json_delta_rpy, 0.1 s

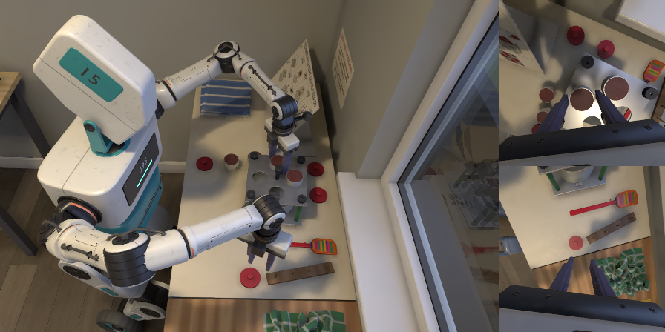R 520 -121 193, 0 0 -100, 98 -17 0, 40. L 493 268 153, 3 3 -100, 70 -71 0, 67. Base. Camera 558 -571 1172, -12 61 -78, 97 25 5

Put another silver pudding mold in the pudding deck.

{"left": {"position": {"x": -1.3, "y": 1.5, "z": 12.0}, "rotation": {"roll": 0.0, "pitch": 0.0, "yaw": 0.2}}}
